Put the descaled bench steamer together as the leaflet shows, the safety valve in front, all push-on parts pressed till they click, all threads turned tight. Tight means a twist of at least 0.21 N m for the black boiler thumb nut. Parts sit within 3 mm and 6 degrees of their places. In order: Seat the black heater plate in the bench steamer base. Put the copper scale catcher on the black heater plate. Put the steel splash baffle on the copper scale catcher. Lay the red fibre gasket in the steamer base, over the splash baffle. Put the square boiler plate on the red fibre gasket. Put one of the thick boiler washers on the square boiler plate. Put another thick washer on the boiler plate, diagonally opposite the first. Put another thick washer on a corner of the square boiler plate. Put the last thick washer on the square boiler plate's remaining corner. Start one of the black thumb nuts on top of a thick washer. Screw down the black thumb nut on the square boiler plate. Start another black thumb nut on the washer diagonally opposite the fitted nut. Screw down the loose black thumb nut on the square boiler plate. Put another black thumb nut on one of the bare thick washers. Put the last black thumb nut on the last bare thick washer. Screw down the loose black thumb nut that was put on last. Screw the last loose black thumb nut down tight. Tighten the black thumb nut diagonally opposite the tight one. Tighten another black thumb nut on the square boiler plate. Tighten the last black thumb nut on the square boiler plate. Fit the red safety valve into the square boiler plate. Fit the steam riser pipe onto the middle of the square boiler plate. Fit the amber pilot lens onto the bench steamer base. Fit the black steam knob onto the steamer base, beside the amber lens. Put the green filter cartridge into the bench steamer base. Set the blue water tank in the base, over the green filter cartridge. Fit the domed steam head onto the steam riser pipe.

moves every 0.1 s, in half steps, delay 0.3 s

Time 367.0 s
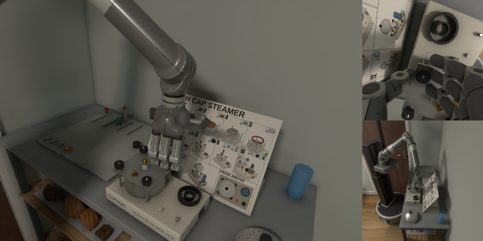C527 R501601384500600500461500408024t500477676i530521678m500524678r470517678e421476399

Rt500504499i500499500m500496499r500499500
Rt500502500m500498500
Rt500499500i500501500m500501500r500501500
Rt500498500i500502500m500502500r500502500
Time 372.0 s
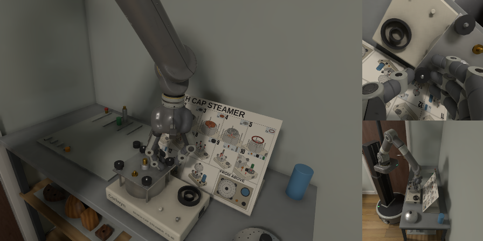C527 R500601383499600500400499500025t500474676i530522678m500522678r470522678e447458346

R498500499500524500500t500516494m500489497
R500500500500564500500t500514495i500498500r500498500
R501500498500594500500t500512496i500500501e482496532
R498500499501604498500t500510497i500501501m500491497r500502501
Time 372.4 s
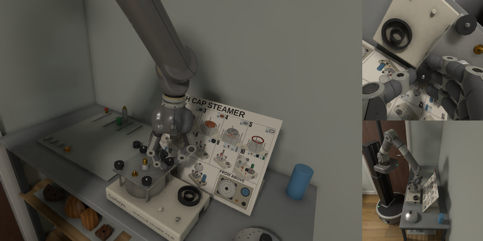C527 R501601383499600500400499507021t500479675i530515675m500523678r470516675e447458346

R498500499498604499500t500507498i500502501m500491498r500503501
R498500499500602500500t500505498i500503501m500492498r500503501
R500500500500602500500t500504499i500503501m500493498r500503501
R500500500500602500500t500503499i500503501r500503501
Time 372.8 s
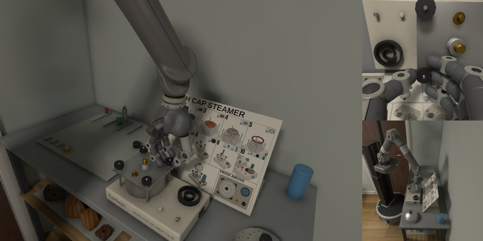C527 R501601383500600500432500573022t500479675i530515676m500524678r470517676e443457353

R500500500500602500500t500502499m500494498
R499500502499602502500i500502500
R499500502499602502500t500504499i500501500m500492498e480506544
R500502500498602499500t500506499i500499500m500491498r500499500
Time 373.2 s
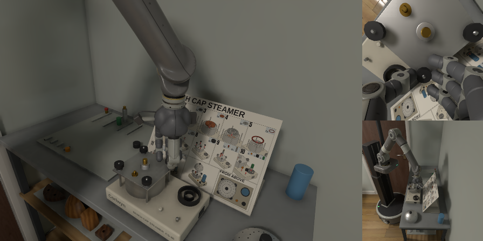C527 R501601383500600501504499600022t500478675i530519677m500523678r470520677e440457360

R497502500498602499500t500508498i500498500r500498500
R498500499500602500500
R500502500500602500500t500506498m500492498
R500502503500602500500t500504499i500501500m500493498r500501500
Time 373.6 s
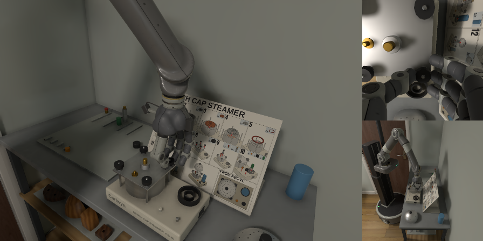C527 R500601383500600500573500568022t500478676i530519677m500523679r470520677e436459369

R500502503500602500500t500502499m500494498r500502500
R502502501499602502500t500501500i500502501e481520547
R502502501499602502500m500495499r500502501
R500502503500602500500m500494498r500501500
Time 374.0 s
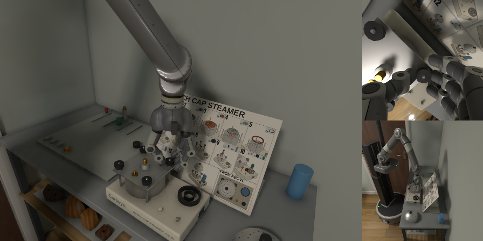C527 R500601383500600501600500496022t500478676i530518677m500523679r470520677e432461376

R500502500500604500500t500503499m500495499
R500502500500602500500
R502502501500602500500m500496499e477532548
R500502500500602500500
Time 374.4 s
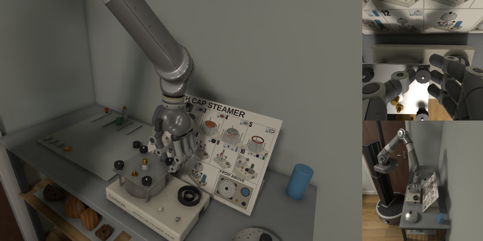C527 R501601383500600500567501426022t500477676i530520678m500522678r470521677e427466386

R500502500500602500500t500502499
R503502500499602502500
R502502501499578502500m500495499
R502502501500536500500t500504499m500494498
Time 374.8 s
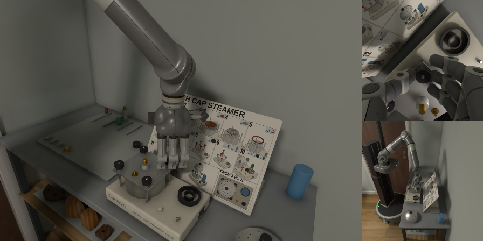C527 R501601384500600501496501400022t500477676i530520678m500522678r470521677e423473396

Rt500504499i500499499m500493498r500499500
R500502500500500500500t500505499
hold
Rt500504499m500494498
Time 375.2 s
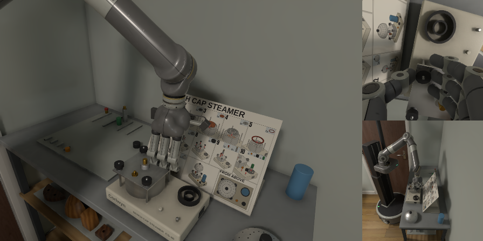C527 R501601383500600500461500408022t500477676i530520678m500522678r470521677e421477401

Rt500502499m500497499
Rt500499500m500499500
Rt500498500i500502500m500501500r500502500
Rt500497500i500504500m500502500r500504500
Rt500496500i500505500m500504500r500505500
Rt500494500i500506501m500505500r500505501
Ri500505501
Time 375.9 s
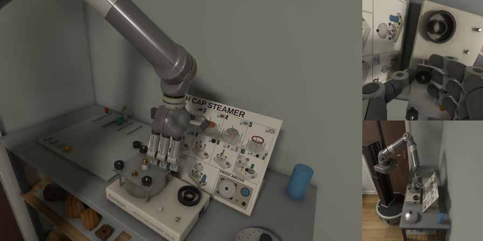C527 R501601384500600500461500408025t500476676i530520677m500524679r470521677e421477401

Ri500504501m500502500r500503501
Rr500502500
hold
R498496499500476500500
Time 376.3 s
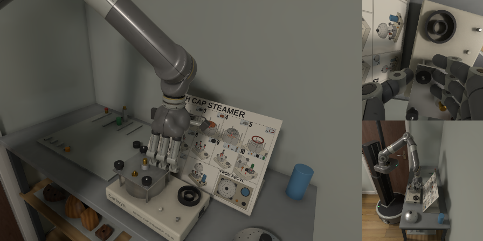C527 R501602384500600500461500408035t500471676i530526678m500529678r470526678e421477401

R498488496500432500500
R500486494501402498500m500499500
R501488496501394498500
R500492500500394500500
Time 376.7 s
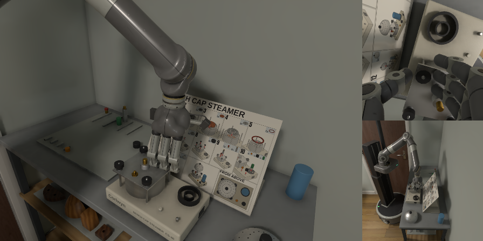C527 R501601383500600500484500401036t500470676i530527678m500529678r470528678e422474397

R502496501500392500500e518472460
R502498501500392500500
R502498501500394500500
R500498500500394500500
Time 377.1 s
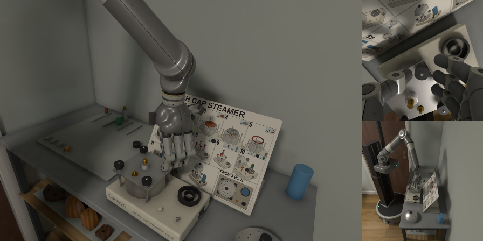C527 R501599383500600501561500421035t500470676i530527678m500528678r470528678e426465387

R500500500500394500500
R500502500500394500500
R500504500500394500500
R500508500500394500500
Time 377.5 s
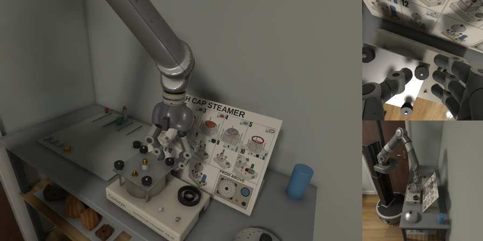C527 R501599383500600500600500491035t500470676i530527678m500528678r470528678e431461377

R499514502500394500500
R499512502500418500500
R500504500500462500500
hold
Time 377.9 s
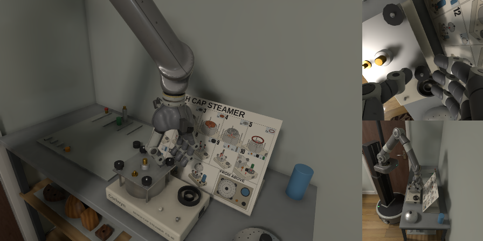C527 R501601383500600500575500567035t500470676i530527678m500528678r470528678e436459369

hold
hold
Rt500505500i500495500m500494500r500495500
hold
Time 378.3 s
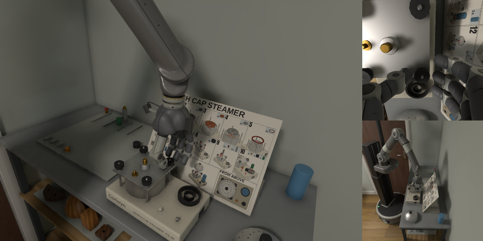C527 R501601383500600500562500578035t500470676i530527678m500528678r470528678e437458367

Rt500505500i500495500m500494500r500495500
Rt500501500i500499500m500499500r500499500
Rt500507498i500498499m500497499r500498499
Rt500514495i500494498m500493497r500494498
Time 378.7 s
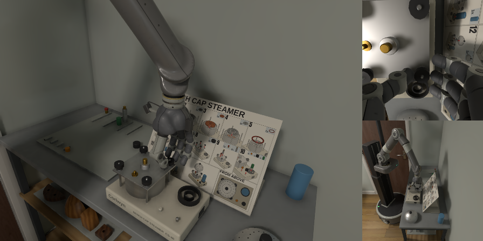C527 R501601383500600500562500578026t500474676i530523678m500523679r470523678e437459367

Rt500519492i500492497m500490496r500492497
Rt500516494
R500500503500524500500i500495499m500488497r500496499
R499498502500568500500i500498500e484506528
R499498502500598500500t500512496
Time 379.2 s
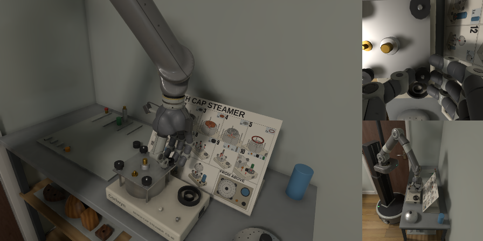C527 R501601383500600500563500578022t500477675i530516676m500523678r470517676e437459367

R500500503500608500500t500511497r500500501
R500500503500608500500t500509497i500501501m500490497r500501501
R500498503500608500500t500507498i500502501r500502501
R500500503500608500500t500506498i500503501m500492498r500503501e477522548
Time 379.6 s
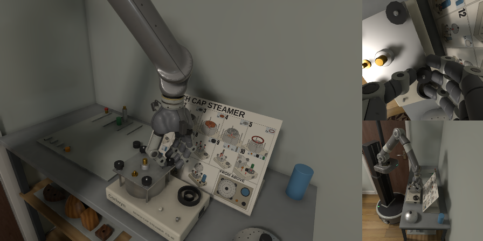C527 R500601383500600500594500535022t500478675i530514675m500524679r470514675e433460374

R502500501500606500500t500504499i500503501m500493498r500503501
R502500501500606500500t500503499i500503501r500503501
R502500501500608500500t500503499
R502500501500608500500t500503499i500502501m500494499r500502501
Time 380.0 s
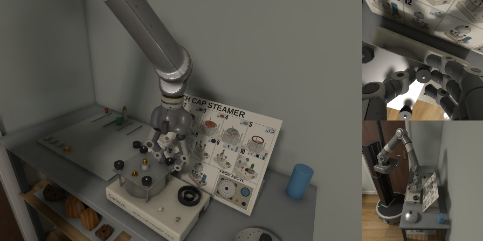C527 R500601383500600500589500455023t500477675i530516676m500524679r470517676e428464384

R502500501500606500500m500493498
R502500501500606500500i500501500r500501500e478540550
R503500500500608500500
R503500500500582500500t500503499m500494499
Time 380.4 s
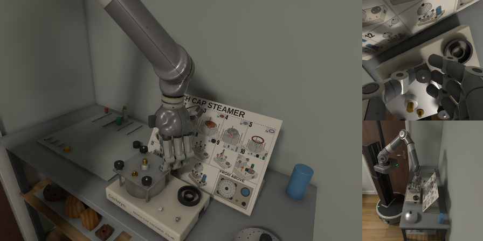C527 R500601384500600500528500404024t500477676i530518677m500524679r470519678e424471393

R503500500500538500500m500493498
Rt500504499m500492498
hold
Ri500499500m500491498r500499500
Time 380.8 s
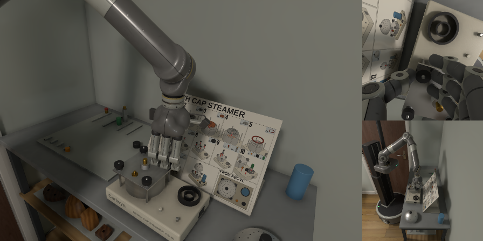C527 R501601384500600500461500408024t500477676i530519677m500524679r470520677e420477401

Rt500502499m500495499
Rt500499500i500501500m500499500r500501500
Rt500498500i500502500m500501500r500502500
Rt500497500i500504500m500503500r500504500
Rt500496500i500505500m500504499r500505500
Rt500495500i500507500m500504499r500506500
Rm500502499
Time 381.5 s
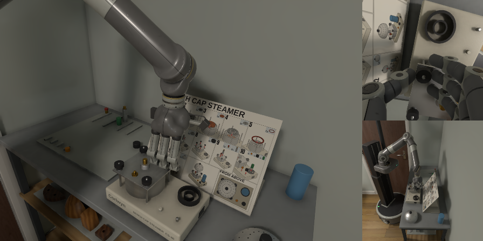C527 R501601384500600500460500408027t500475676i530520677m500526679r470521677e420477401

Ri500504501r500503501
Rm500499500
Rt500499500
R498496499500478500500
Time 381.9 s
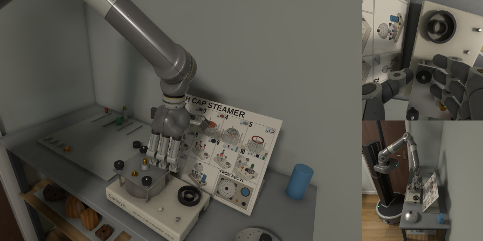C527 R501601384500600500461500408035t500471676i530526677m500529678r470526677e421477401

R498490496500438500500
R500486494500410500500
R500488497500402500500
R500492500500402500500
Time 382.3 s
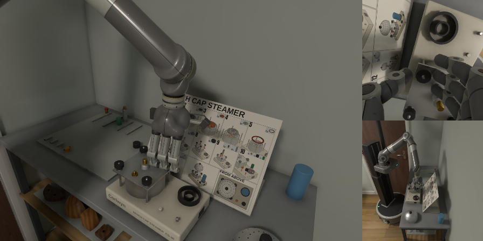C527 R501601384500600500473500404035t500470676i530528678m500528678r470528678e421476400

R502496501500402500500
R502498501500400500500e518476460
R500498500500402500500
R499498502500402500500
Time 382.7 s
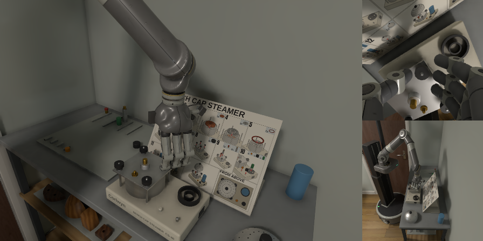C527 R501599383500600500554500416035t500470676i530528678m500528678r470528678e425466388

R502498501500402500500
R502502501502402501500
R500506500502402501500
R500508500500404500500
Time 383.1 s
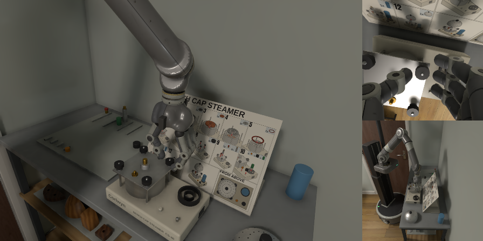C527 R501598383500600500597500476035t500470676i530528678m500528678r470528678e429461379

R499512502500404500500e519496475
R500512500500424500500
R500506500500464500500
hold
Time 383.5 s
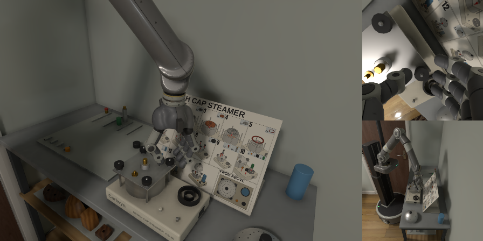C527 R501600384500600500587500549035t500470676i530528678m500528678r470528678e434459371

R498500499
hold
Rt500505500i500495500m500494500r500494500
hold
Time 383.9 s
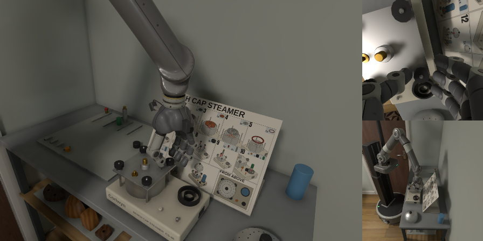C527 R501601384500600500578500563035t500470676i530528678m500528678r470528678e435459370

Rt500505500i500494500m500494500r500494500
Rt500501500i500499500m500499500r500499500
Rt500506498i500497499m500497499r500497499
Rt500512496i500495498m500494498r500494498
Rt500514495i500493498m500493498r500493498
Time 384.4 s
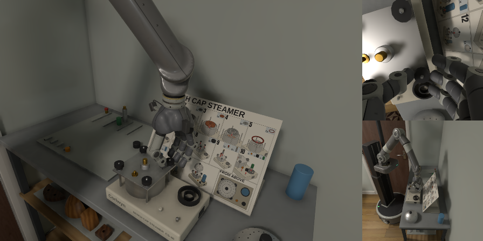C527 R501601383500600500578500562025t500474676i530523678m500522678r470522678e436459370

Rr500495498
R502498501500524500500t500512496i500496499m500492498r500496499
R499498502500568500500t500510497i500498500r500498500
R497500500500600500500t500509497i500500501m500492498r500500501
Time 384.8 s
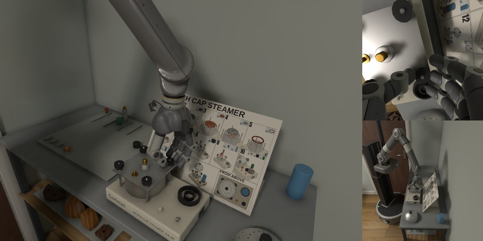C527 R501601383500600500578500562021t500477675i530517676m500522678r470516677e435459370

R499500502500610500500t500506498i500502501m500494498r500502501
R499500502500610500500t500504499i500503501r500503501
R500500500500610500500t500502500m500495499r500503501e475522550
R502500501499610502500t500501500i500503501m500496499r500503501
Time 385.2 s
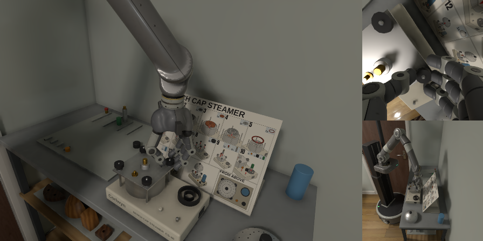C527 R500601383500600500599500512021t500478675i530515677m500523678r470514677e432461376

R500500503499610502500t500501500
R500500500500608500500t500500499i500502500r500502500
R500500500500608500500m500497499
R500502500500610500500i500501500
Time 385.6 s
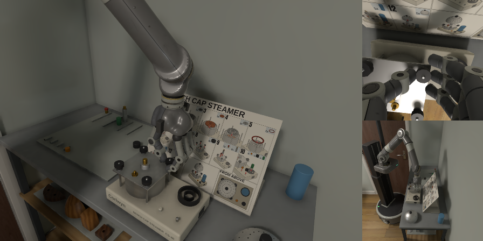C527 R500601384500600500575500434023t500477676i530518678m500523678r470517678e427466387

R502502501500608500500t500503500m500495499
R500500500500584500500t500505498i500498499m500493498r500498499
R500500500500540500500t500509498i500496499m500491498r500496499e489522522
hold
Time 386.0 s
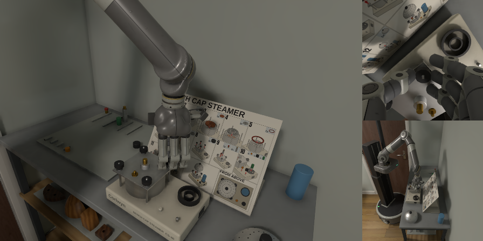C527 R501601384500600501501501400024t500476675i530520678m500523678r470519677e422473397

Rt500507498
Rt500505498m500492498
Rt500503499i500501500m500496499
Rt500500499i500501500m500499500r500501500
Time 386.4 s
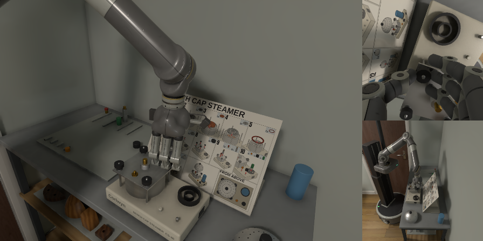C527 R501601384500600501473501404022t500478675i530516677m500523679r470516677e421476400

Rt500499500i500502500m500501500r500502500
Rt500497500i500503500m500503500r500504500
Rt500496500i500505500m500504500r500505500
Rt500494500i500508501m500505500r500509501
Ri500507501m500503499r500508501
Ri500506501m500501499r500506501
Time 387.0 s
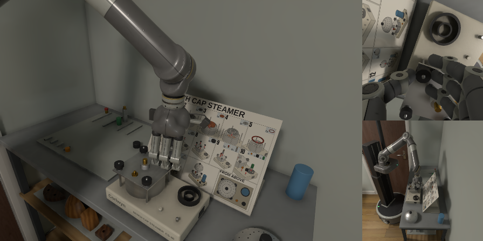C527 R501601384500600501473501404027t500476675i530519677m500525679r470518676e421476400

Rr500504501
hold
R500492500
R500476500
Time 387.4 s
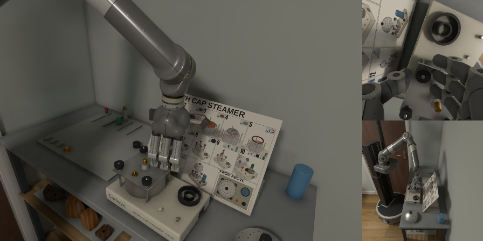C527 R501601384500600501473501404035t500471675i530526678m500529678r470526678e421476400

R498466499500494500500
R496466499500484500500
R493474499499470502500
R491482498499458502500
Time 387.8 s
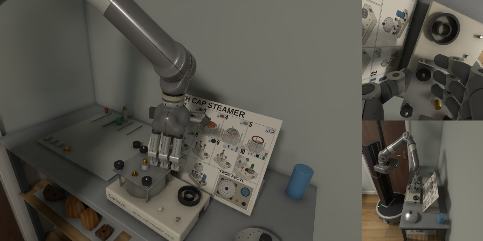C527 R501599384500600501473501404035t500470675i530527678m500528678r470528678e420475399

R487486497500444500500
R483488496500432500500
R480490496500424500500
R480492496500418500500
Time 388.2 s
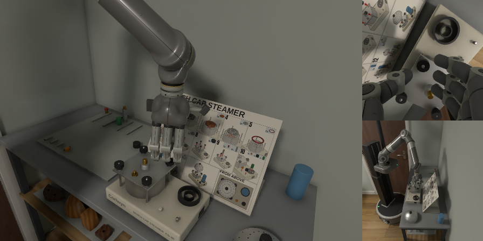C527 R499593383500600500500500400035t500470675i530527678m500528678r470528678e418467393

R480492496500416500500
R478494494500416500500
R478494494500416500500
R480496496500418500500
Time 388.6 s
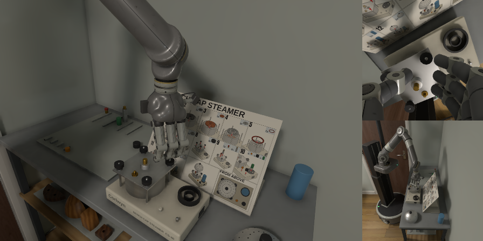C527 R494591382500600500556500417035t500470675i530527678m500528678r470528678e418458383

R480496496500418500500
R480498496499416502500
R480498496499416502500e502482470
R478498494500418500500e501484472
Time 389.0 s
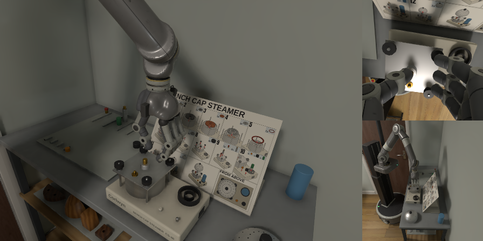C527 R490590382500600500595500468035t500470675i530527678m500528678r470528678e418452373

R477498496500418500500e501484469
R478500494500416500500e501486469
R481500494500416500500
R480500496500416503500
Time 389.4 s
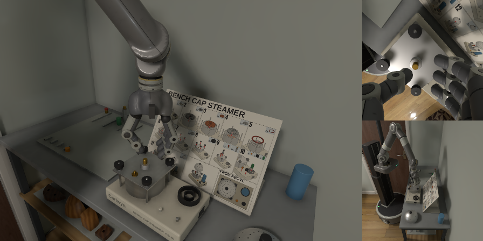C527 R485589381500600500595500531035t500470675i530528678m500528678r470528678e418448366

R480500496499416502500
R480500496500418500500
R477502496500418500500
R480502496500416500500
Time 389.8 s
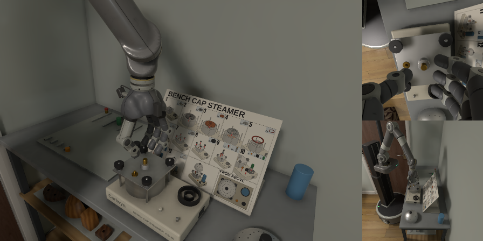C527 R481589379500600500557500582035t500470675i530528678m500528678r470528678e419446360

R480502496500416500500
R480502496500416500500
R478502494500418500500
R478502494500418500500
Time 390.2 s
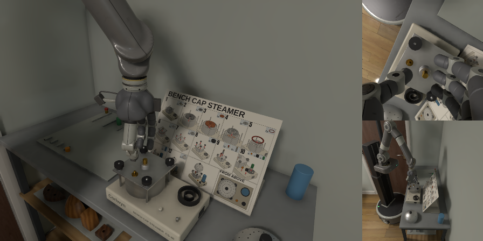C527 R476590379500600500496500600035t500470675i530528678m500528678r470528678e419444354

R480504496500416500500
R480504496499416502500e498498487
R480504496499418502500e498498490
R479506497502420501500e501498487
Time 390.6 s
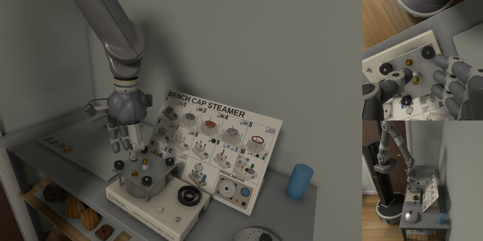C527 R471590378501600500437500577035t500470675i530528678m500528678r470528678e418442349

R483508496500428500500
R485508495500438500500
R486508498500448500500
R489508498500460500500
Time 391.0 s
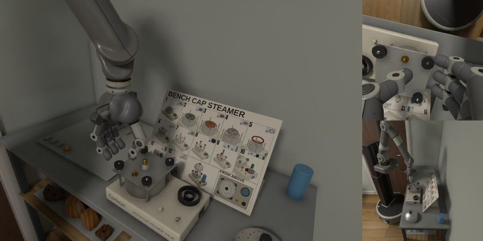C527 R467592377500600500403500526035t500470675i530528678m500528678r470528678e418442347

R494506498500476500500
R498504499
R500502500500498500500
hold
